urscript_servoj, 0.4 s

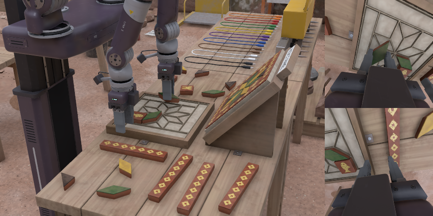R joints -4 49 29 124 -2 -22 5, 271 -171 67, -1 1 -100, 2 -100 -1, 47. L joints -27 49 22 114 5 -6 32, 321 58 76, 0 1 -100, 17 -98 -1, 33. Torso joints 850. Base. Camera 847 -1184 711, -36 81 -45, 92 39 -3
servoj([-0.0723, 0.8579, 0.5093, 2.1604, -0.0393, -0.3770, 0.0891]) # right
rq_move(127) # right
servoj([-0.4709, 0.8633, 0.3892, 1.9866, 0.0917, -0.0974, 0.5554]) # left
rq_move(166) # left
set_torso([0.850])
set_base([0.000, 0.000, 0.0000])

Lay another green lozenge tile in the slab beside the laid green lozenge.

servoj([0.0634, 0.8591, 0.5103, 2.1480, -0.0144, -0.3663, -0.0690]) # right
servoj([-0.5493, 0.9199, 0.3129, 1.8583, 0.0202, 0.0463, 0.6013]) # left
rq_move(193) # left
set_base([0.000, 0.000, -0.0003])
